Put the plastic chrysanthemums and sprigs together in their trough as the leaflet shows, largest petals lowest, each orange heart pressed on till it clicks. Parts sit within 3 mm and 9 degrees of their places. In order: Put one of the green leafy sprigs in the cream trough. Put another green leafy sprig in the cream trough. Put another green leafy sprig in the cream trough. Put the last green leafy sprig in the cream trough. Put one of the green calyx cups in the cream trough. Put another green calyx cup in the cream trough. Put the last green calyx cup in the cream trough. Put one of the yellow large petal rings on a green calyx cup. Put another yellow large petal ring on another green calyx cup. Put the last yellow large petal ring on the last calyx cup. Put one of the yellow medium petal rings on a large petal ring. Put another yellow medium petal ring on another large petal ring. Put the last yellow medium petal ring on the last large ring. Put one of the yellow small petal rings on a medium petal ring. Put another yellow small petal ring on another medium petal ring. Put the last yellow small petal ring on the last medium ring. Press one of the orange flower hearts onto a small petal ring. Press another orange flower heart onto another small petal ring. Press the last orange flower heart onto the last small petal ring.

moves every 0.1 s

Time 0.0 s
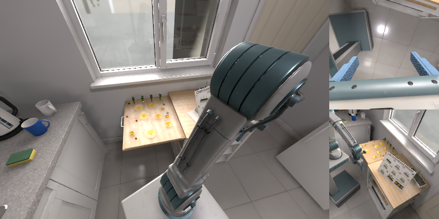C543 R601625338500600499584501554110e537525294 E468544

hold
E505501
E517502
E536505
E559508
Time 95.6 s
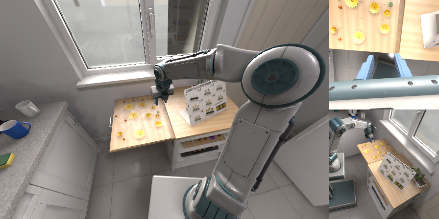C545 R497616379491597523593500538043e555529301 E503546

B444502464
B451502470
B460501476
B471501482
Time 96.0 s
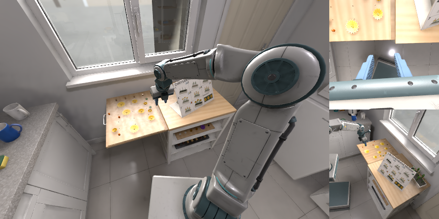C545 R497616379491597523593500538043e555529301 E503546

R499501501 B483500490
B494500495
B503500492
R500500501 B510500480
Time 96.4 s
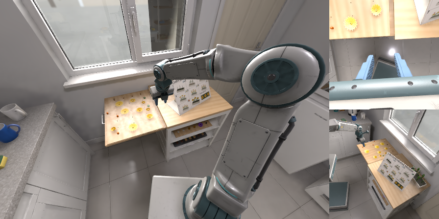C545 R496616378491597523593500538043e555529301 E503546

R501500501 B516500464
R502500501 B521499451
B526499440
B530498433
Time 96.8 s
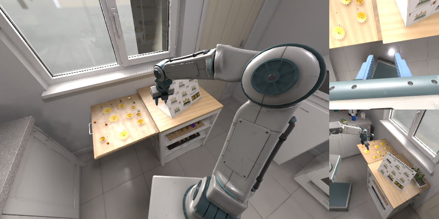C545 R497616379491597523593500538043e555529301 E503546

R501500501 B533498427
B535498421
B537497419
B537497417
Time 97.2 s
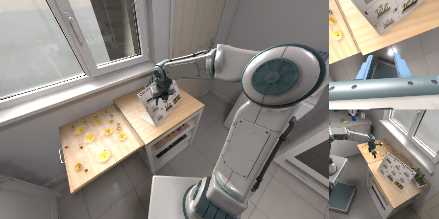C545 R497616379491597523593500538043e557529302 E503546

B536497420
B534497426
B531498433
B527498442
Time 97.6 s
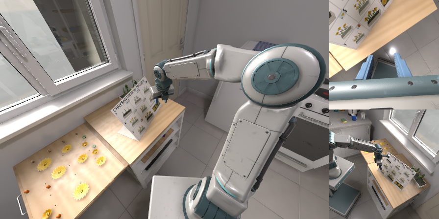C545 R497616379491597522593500538043e555529300 E503546

B522498452
B517499463
R499500499 B511499477
B506499490
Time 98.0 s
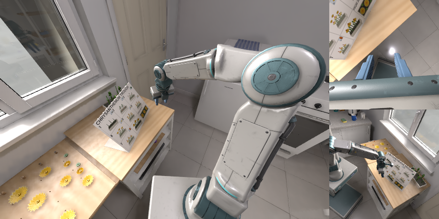C545 R497616378490597522593500538043e555529300 E503546

R498500498
hold
hold
hold
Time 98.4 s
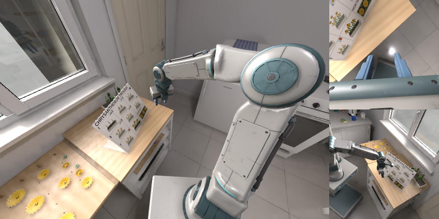C545 R496616378491597523593500538043e555529301 E503546

hold
B500500501
B502500507
B506500516
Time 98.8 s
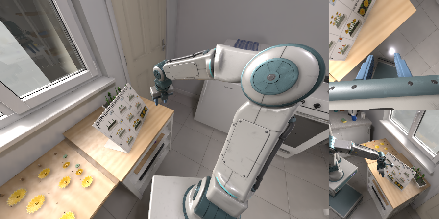C545 R496616378491597523593500538043e555529300 E503546

B510500527
R499500500 B513500537
B515501546
R499500499 B518501554
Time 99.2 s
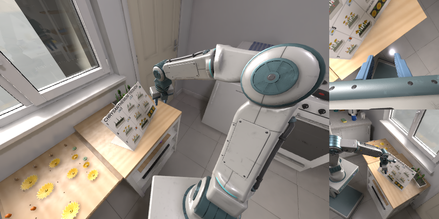C545 R496616378490597523593500538043e555529301 E503546

B521501561
R499500501 B524502567
B526502575
R499500500 B528502580
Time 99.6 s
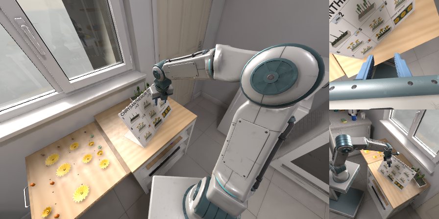C545 R496616378491597523593500538043e556529299 E503546

B529502583
B530503586
B530503588
B531503588
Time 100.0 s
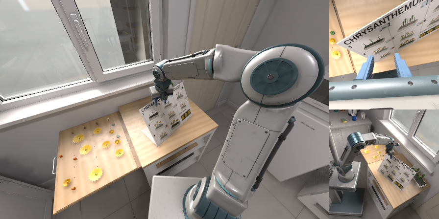C545 R496616378491597523593500538043e556529299 E503546

B531503586
R500500500 B530503584
B529503581
B527503576
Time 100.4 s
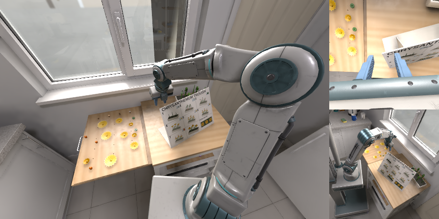C545 R496616378491597523593500538043e556529299 E503546

B525503570
B523502563
B521502556
R501500500 B519502550
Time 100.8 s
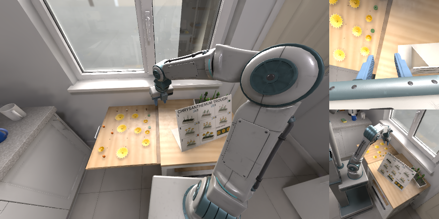C545 R496616378491597523593500538043e555529299 E503546

B516502543
B513501533
R501500500 B509501524
B505501516
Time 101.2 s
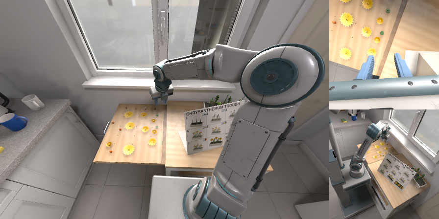C545 R496616378491597523593500538043e554529300 E503546

R502500500
R501499500
hold
hold
hold
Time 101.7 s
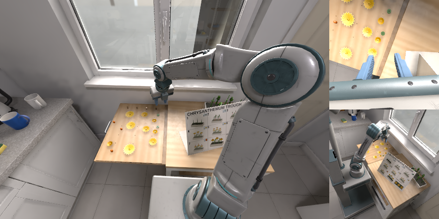C545 R496616378491597523593500538043e555529301 E503546

R499506502501503500500 B500500500
R498514504502506501500
R496524507502510501500
R496532510503513501500
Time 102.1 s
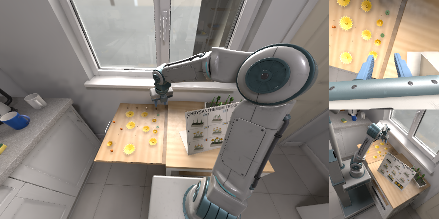C545 R495622380492596525595500530043e553530303 E503546

R494539512505516501500
R494544513506519501500
R493546513506520500500
R493547514506520500500
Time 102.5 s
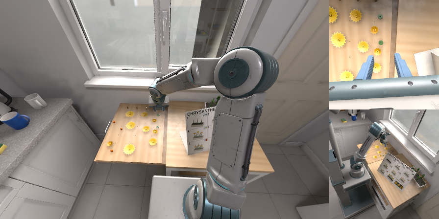C545 R493640385499594533600500505043e544534313 E503546

R493547514506520500500e469519529
R494548514506521500500e467523530
R495548514506521499500
R494548514506520498500
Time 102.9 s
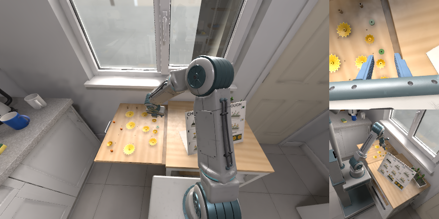C545 R490661391510592539597500475043e530544325 E503546

R494548513505520498500
R495548513505519498500
R496544510504515498500
R497538507503511499500e478532518
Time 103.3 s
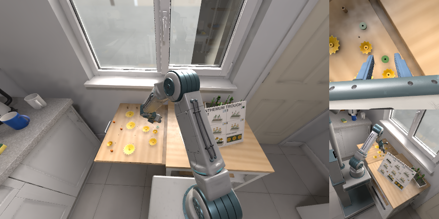C545 R488681396523589540587499451043e515558335 E503546

R498529504502506500500e487524513
R500520502e492516508
R500510500e496507504
hold
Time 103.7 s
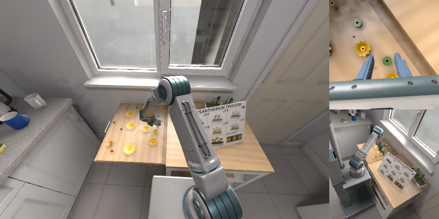C545 R487690397526588540584500446043e511565339 E503546

hold
hold
R502502499
R504505498
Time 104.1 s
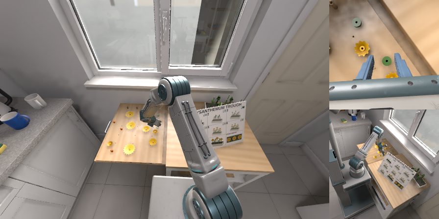C545 R488691396525588540584500446043e511566339 E503546

R504510498
R502514499
R501516500
R500515500
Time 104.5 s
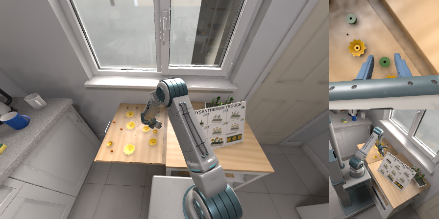C545 R489697396526588540584500446043e510569341 E503546

R500510500
R500505500
hold
hold
